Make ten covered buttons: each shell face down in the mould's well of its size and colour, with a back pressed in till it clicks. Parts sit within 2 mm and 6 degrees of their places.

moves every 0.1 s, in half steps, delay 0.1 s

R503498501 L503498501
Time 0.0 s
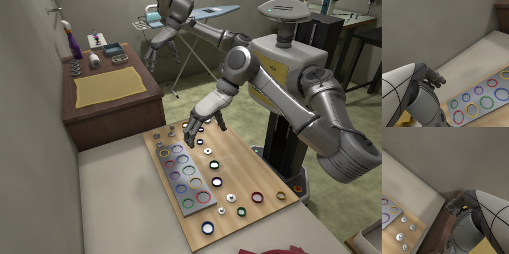C538 R466593477500600500411500454104t509490633i525612635m507613635r489613631e471568570 L502612389500600500589500546104t509510633i525388635m507387635r489387631e586602350

B497503501
B490512504
B482523508
B474533511
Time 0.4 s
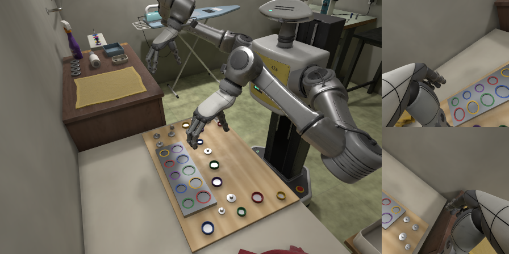C538 R469593475501600500411501454104t509490633i525612635m507613635r489613631e473568568 L506612387501600500588499547104t509510633i525388635m507387635r489387631e590602348

B467541514
R505498498 B463545516
B463544516
B467540514
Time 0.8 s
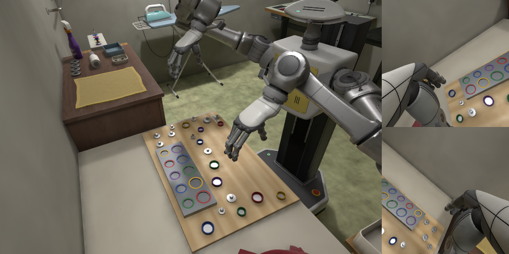C538 R493593459500600500414500450104t509490633i525612635m507613635r489613631e491568554 L535612373500600500586500551104t509510633i525388635m507387635r489387631e617602339

B472535512
B479527509
B487516506
hold
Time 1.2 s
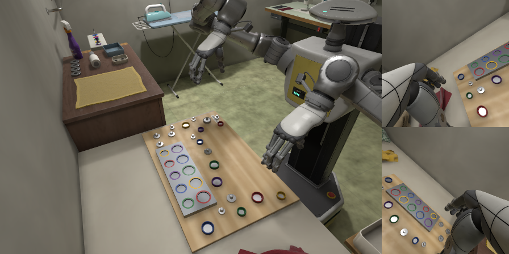C538 R511593448500600500415500447104t509490633i525612635m507613635r489613631e507568542 L556612363500600500585500553104t509510633i525388635m507387635r489387631e640602332

L494498507
hold
hold
hold
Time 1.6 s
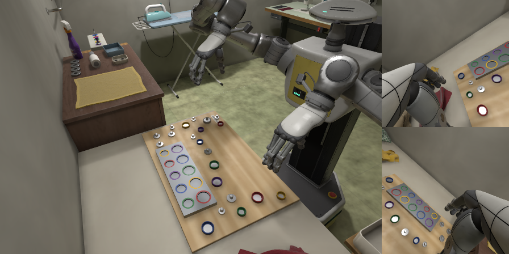C538 R510593448500600500415500447104t509490633i525612635m507613635r489613631e509568541 L555612364501600500584500554104t509510633i525388635m507387635r489387631e642602332

hold
hold
hold
hold
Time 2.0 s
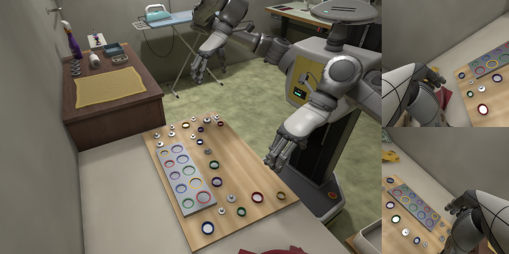C538 R511593448500600500415500447104t509490633i525612635m507613635r489613631e509568541 L556612364500600500584500554104t509510633i525388635m507387635r489387631e643602332

Li498500500m499514500r500505501
Li495500500m498542489r499529498
Li493500500m499560463r499563474
Li494500500m501549448r501562447
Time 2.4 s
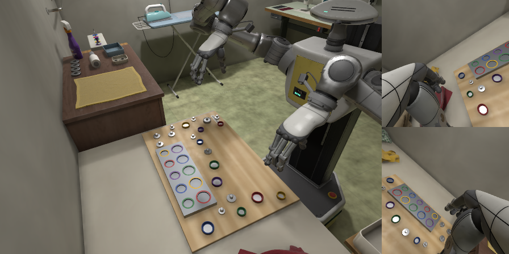C538 R511593448500600500415500447104t509490633i525612635m507613635r489613631e509568541 L556612364500600500584500554092t509510633i522388635m505416631r488405632e643602332

Li496500500m502524458r504536447
Lm501505479r503509468
Lr499501488
Lm500500498r500500494
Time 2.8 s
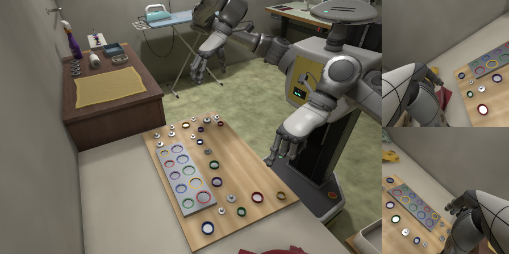C538 R511593448500600500415500447104t509490633i525612635m507613635r489613631e509568541 L556612364500600500584500554073t509510633i517389635m507453581r489457576e643602332

hold
Ri498500500m499486499r500495501
Ri495500500m498458489r499471498
Ri493500500m499440463r499437474
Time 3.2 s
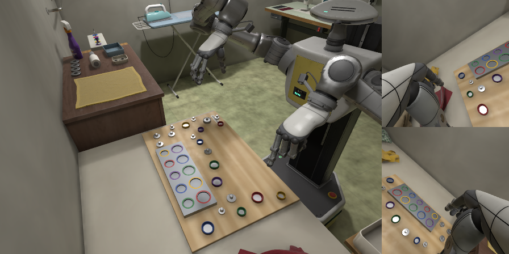C538 R511593448500600500415500447102t509490633i524612635m506605635r489610632e509568541 L556612364500600500584500554073t509510633i516390635m507453580r489456571e643602332

Ri494500499m501451449r501438447
Rm502476458r505465447
Rm501495479r503493467
Rr499499488
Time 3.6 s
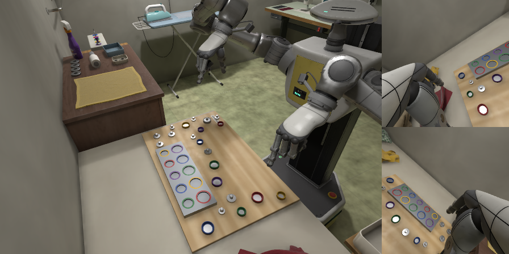C538 R511593448500600500415500447072t509490633i517608636m506547584r490544580e509568541 L556612364500600500584500554073t509510633i516390635m507453580r489456571e643602332

Rm500500498r500499495
R503502503500498500500t500505501i499500500 L501500502t501495501i500503501
R506512508500496500500t501508501i499497500 L496508500500502500500t501492501i500506501e500502500
R506526515500492500500t502510501i500493500 L488518499500504500500t502490500i500509500e506496499
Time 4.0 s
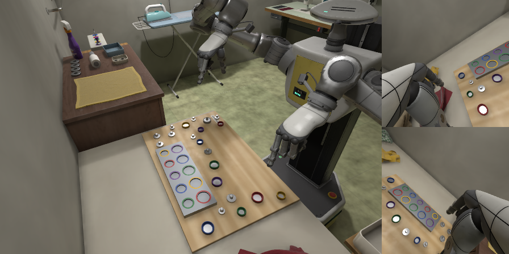C538 R512594448500600500416500446068t509492634i516607636m507547580r490544572e509568541 L555612364500600500585500553069t509507634i516391635m507453580r489456571e643602332

R508540518500486500500t502510500i500491500 L483526496500504500500t502490500i500510500e507502497
R510550522500484500500t502509499i500491499 L480534494501506502500t502490500i500509499e504514498
R512556523498482501500t502509500i500491500 L477540493501508502500t502490500i500510500
R512558523500480500500t502509500i500490500 L477540493498506501500t502489500i500510500
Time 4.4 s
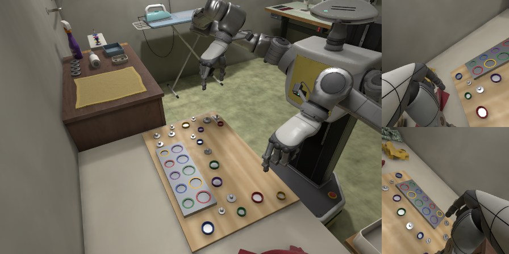C538 R513603452500600500422500437050t511505634i516596636m507547580r490544572e508573547 L551619362500600500587500550050t511495634i517404635m507453580r489456571e644602331

R511556526499480498500t502510500i500490500 L475538493498506501500t502489500i500511500
R511558526499482498500t502510500i500490500 L474540496500508500500t502489500i500511500
R513558525500482500500t502510500i500490499 L476540495501508502500t500499500i500502500
R513556525500482500500i500495500 L477540493499506503500t500497500i500504500m500500499r500500499
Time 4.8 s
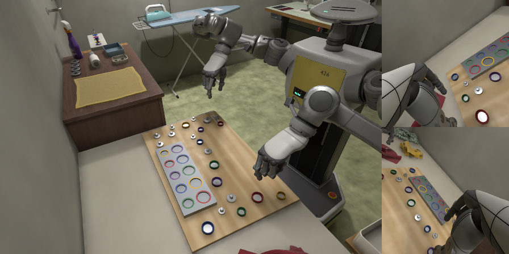C538 R516617457500600500432500427033t513517634i516584636m507547580r490544572e509581557 L545628361501600500589499545031t513482634i517417636m507453580r489456571e642608332

R512556523499482498500t499498500 L477540493498506501500t500502500m501500500r500500501e483542505
R512558523499480498500t499502499i500494499m500500498r500500498 L475540493500508500500t500498500i499505500m500500501e481542506
R513558525500480500500t500499500i500498500m500500501r500500499 L475540493501508502500t501497500i500503500m500500501r500500501
R513556525500482500500t501504500m500500501 L475538493501506502500t501496500i500502500
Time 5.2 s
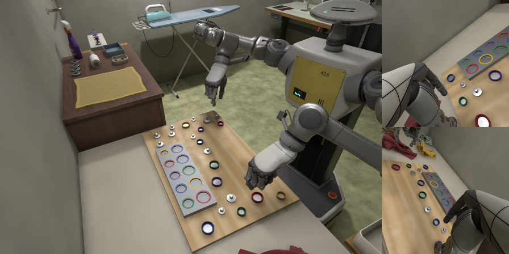C538 R518630462500600500444500417026t514520634i516578635m507547579r490544571e511587566 L539638359500600500592499540029t513482634i516420636m507453580r489456572e639616332

R513556525500482500500i500498500m500500501e515516535 L475538493500506500500t501496500
R510558524500482500500t500500501i500501500r500500501 L477540493498508501500i500505500m500500499r500500499
R510558524499482498500t500501500 L477540493499508503500t500501500i500501500
R512556523499482498500 L475540493501506502500t500499500
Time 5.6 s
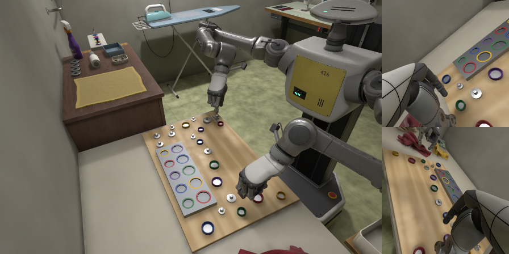C538 R520643467500600500456500410024t514522634i517578635m507547580r490544571e514592574 L534647357500600500594500534024t514478634i516423636m507453580r489456571e637621334

R512552521500482500500 L478538494500506500500i500498500
R511546519500484500500 L482532495498506501500m500500501
R509534516500488500500 L487522495
R507520510500494500500 L492512497501502502500
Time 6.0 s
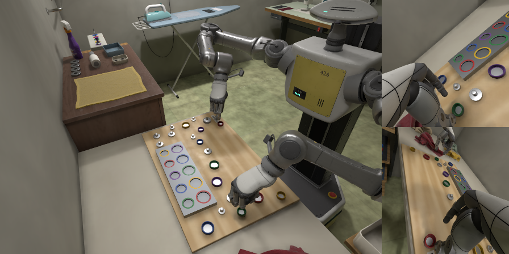C538 R523654472500600500468500405024t514523634i517579635m507547580r490544572e518596581 L529655356500600500595500530024t514477634i517422636m507453580r489456571e635626335

R504508505500498500500 L497504499
hold
R502498499
hold
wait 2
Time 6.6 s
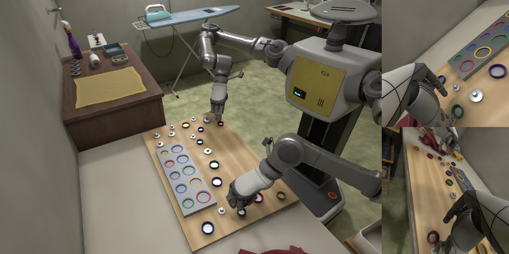C538 R523656472500600500469500405024t514523634i517579635m507547580r490544572e519597582 L528656356500600500596500530024t514477634i517422636m507453581r489456571e635628335

L504498500
R504496500
hold
R502498499
hold
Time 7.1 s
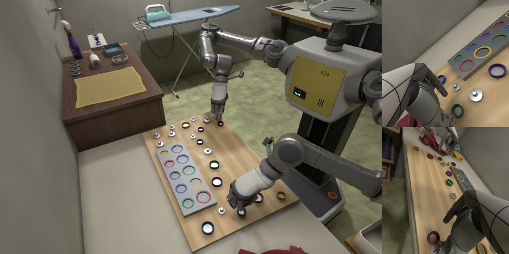C538 R523656472500600500469500405024t514523634i517579635m507547580r490544572e519596582 L528656356500600500596500530024t514477634i517422636m507453581r489456571e635628335

R501500502
R501516502 L503514501
R502536499500498500500 L501534502499500498500
R502542499 L501542502
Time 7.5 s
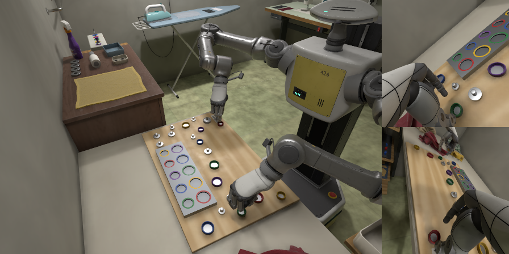C538 R523658472500600500469500405024t514523634i517579635m507547580r490544572e518597582 L528658356500600500595500530024t514477634i517422636m507453581r489456571e635628335

R500538500i500499500 L501538502i500502500
R503528501t501504500i500496500 L503526501t501496500i500505500
R503516501i500495500 L503516501i500506500
R503506501 Lt501496500i500506500
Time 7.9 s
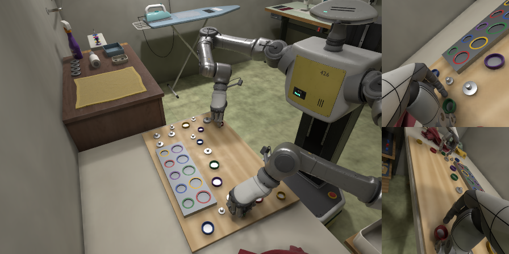C538 R523666472500600500470500405021t514525634i517577635m507547580r490544572e517602581 L528666356501600500596499530021t514475634i517424636m507453581r489456571e635633336

Rt500503500i499495500 L502502499t501496500i500506500
Rt500503500i499495500 Li500506500
Ri500495500 Lt500499500i500504500
Rt501504500i501494500 Lt500497499i500505498m500500499
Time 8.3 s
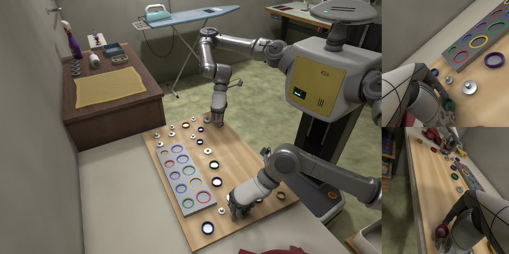C538 R523667472500600500470500405015t515528634i516572636m507547580r490544572e517602581 L528667356501600500596500530015t515473634i517429636m507453581r489456571e636633336

Rt500503499i501496499r500500499 L503498501t500492498i501509497m500500497r500500498
R502486499t500507498i501492497m500500497r500500497 L503486501t501488497i502511496m500500496r500500497
R502470499t501511497i501489496 L500468500t501488497r500500497
R492456491500502500500t501511497i501490497m500500496r500500497 L495454502500502500500t501488497i501510497m500500497r500500497
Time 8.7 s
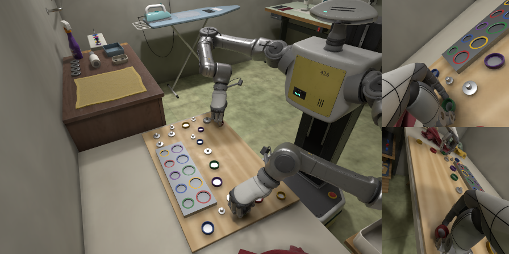C538 R523665472500600500470500405014t515528634i517570635m507547579r490544570e517602581 L528665356501600500595499530014t515472634i517431635m507453577r489456569e636633336

R478450475500504500500t501511498m500500497r500500497 L485450505500506500500t501488498m500500497r500500497
R461458456500508500500t501511498m500500497r500500497 L470456507500510500500t501489498m500500497r500500497
R447468440500510500500t501511498m500500497r500500497e463510440 L459468507500512500500t501489498m500500497r500499497
R439482431500510500500e460510430 L454482509500512500500t501489497m500500497r500499497
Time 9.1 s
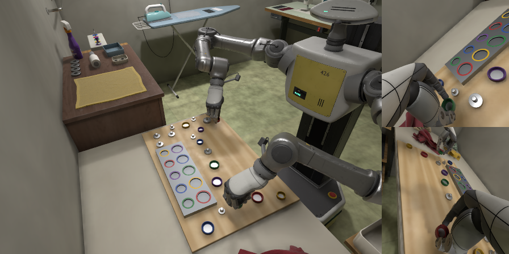C538 R516656465500600500466500406013t515529634i516570635m507547575r490544566e514600576 L523655357501600500597499524014t515472634i516431635m507453574r489456565e631628336

R435492426501512502500t501511498m500500497r500501497e461518426 L452492510499514503500t501489497m500500497r500499497
R435498426499512503500 L450496511499516503500t501489497m500500497r500499497
R434498424499512503500t501511497m500500497r500501497 L450496511501516502500t501489498m500500497
R435500426499512503500 L452498510501514502500t501489498m500499497r500499498
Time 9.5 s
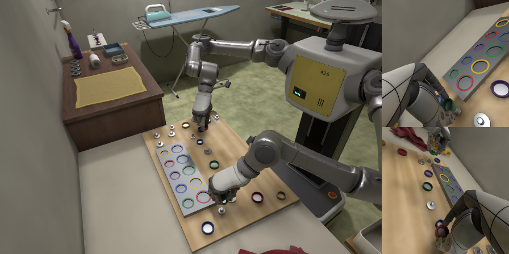C538 R501654449501600500458501409013t515529634i516570635m507547572r490545563e506603560 L511654359501600500599499513014t515472634i516431635m507453570r489455561e621626340

R435498426499514503500t501511497m500501497r499501498 L452498510498514501500t500489498r500499499
R435498426499514503500 L452498510498514501500t500489497m500499499
R432498425499512503500 L452496510501514502500t500489497
R435500426499512503500 L452498510501514502500t500489497
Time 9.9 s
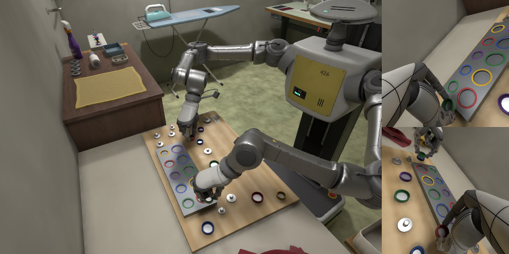C538 R486654432501600501450501414014t515529634i516570635m507548568r489546561e501607543 L500654361501600500600499502014t515472634i516431635m507452568r489454560e611624344

R435500426499512503500 L450498511499514503500t500489498
R436500430497512503500 L455498511498514501500t500489498
R441500436497512503500 L458498510500514500500t500489498
R454500450499508503500 L466498508501510502500t500489497
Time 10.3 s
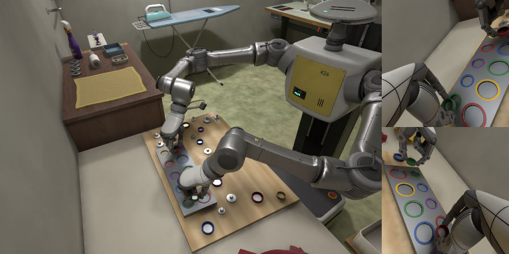C538 R472654416501600500442501418014t515529634i516570635m507548568r489546561e500608525 L489654363501600500600499491014t515472634i516431635m507452568r489454560e601622351

R469500464499506503500 L476500506499506503500t500489497
R483500481 L490498502499504503500t500489497
R495500493 L499498503t500489497
Lt500489498
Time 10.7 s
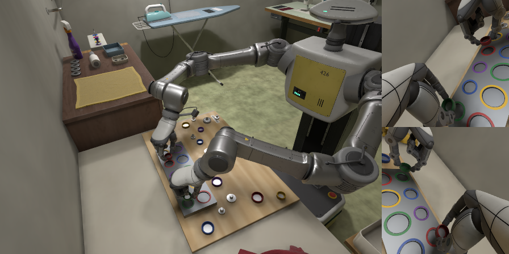C538 R465655410501600500439501421014t515529634i516570635m507548568r489546561e500608515 L484654364500600500599500486014t515472634i516431635m507452568r489454560e596621355

Lt500489498
R503500501 L503500501t500489498
R503514501 L503512501t500488497
R503530501499500503500 L501530502t500488497
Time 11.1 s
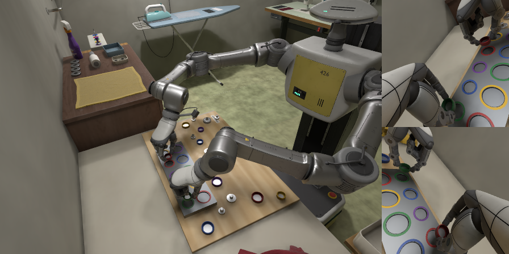C538 R465655409500600500439500421014t515529634i516570635m507548568r489546561e500609514 L484655364500600500599500486014t515472634i516431635m507452568r489454560e596621355

R503534501 L501536502t500489497
R503528501t501509498i501491498r500501500 L503530501t500490498i502509498
R504518500t500504499i500496499 L504516500t500496499i501504499
Rt500499500i500501500r500499500 L503506501t500501500i500500499
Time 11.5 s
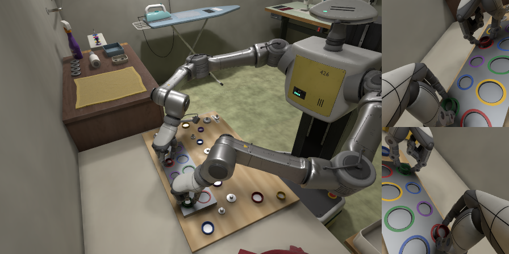C538 R466662409499600500439499420014t515529634i516570635m507548568r489546561e500612515 L484662364500600500599500486014t515472634i517431635m507452568r489454560e596625355

R503500501r500499500 Li499500500
Rt500499500 Lt500501500i500499500
Rt500499500i500501500 Lt500501500i500499500
Rt500498500i500502500 Lt500502500i500498500
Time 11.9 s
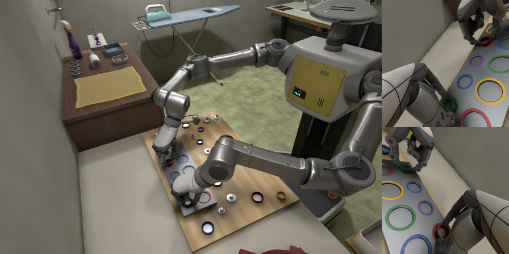C538 R466663409499600500439499421016t515527634i516572635m507548568r489545561e500613515 L484663364500600500599500486017t515474634i516429635m507452568r489454560e596626355

R502496499t499496500i500504500 L503496501t499504500i500495500
R502492499i500504500 L503492501i500496500
R503480501t500498500i500503500m500499503r500499503 L503480501t500502500i500496500m500501502r500501502
R502468504t500501500i500499500m500499512r501498511 L503468501t500498500i500500501m499501512r500503511
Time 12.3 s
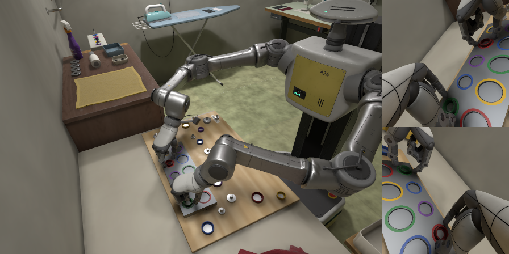C538 R466662409499600500439499421022t514524634i516576635m507548568r489545561e500612515 L484662364500600500599500486023t514477634i516425635m507452568r489454560e596625355

R509466516500502500500t501505500i500496500 L510466498500496500500t501494500i500504500
R519472529 L522472495500492500500e511486486
R530478548500502500500t501504500i500495500 L535480491500488500500t501495500i500505499r500500503
R538484566502504499500t501503500i500497500 L545484489500486500500t501496500i500503500m500500501
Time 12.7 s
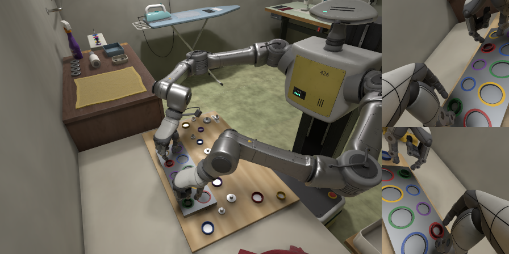C538 R468656414499600499438499421016t515528634i516573635m507547580r490543571e500609518 L487656363500600500600500491016t515472634i517427635m506453579r489457571e598622353

R545490577502506499500i500497500 L552490488500484500500t500498500i500503500r500499500
R547496582502506499500t500499500i500499500 L555494487500480500500t500501500i500499500r500499500
R548498584501504497500t500501500 L557498486501480497500t500501500i499500500r501500500
R548498584501504497500t500503499i500496499r500500499 L555498487501480497500t500496499i500504499r500501500
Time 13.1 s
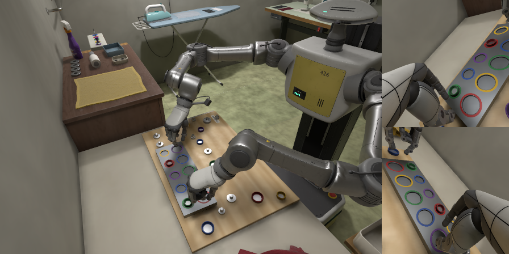C538 R478654430499600500435499424013t515529634i516570635m507547580r490543572e500606535 L498654360499600499600501505013t515470634i517429635m507453580r489456571e608624346

R546500580502506499500t500499500i499500500r499500500 L553502486500482500500t500500501i500499500
R543504573t500499500i499500500 L549504487500484500500t500499500i500501500
R534506557501504497500t500503500i501497499m500500499r500500499 L539506489502486499500t500496499i500504499m500500499r500500499
R523510542t500509499i501492498m500500497r500500497 L527510492501490497500t500499500i499499500m500500501r500499500
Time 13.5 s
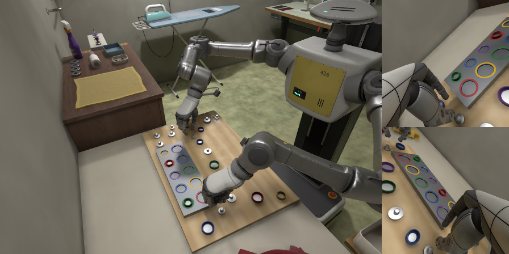C538 R487655447498600500433499426012t515530634i516569635m507547580r489543571e503603552 L509655357500600500598501518012t515469634i517430635m507453580r489457571e618626341

R513508525t501511498i502490497m500500496 L515508495t500501500i500499500m500500501
Rt499498501i499505501m499500501r500500501 Lm500500501r500500501
R503500501i499508502 L503498501500500500500
hold
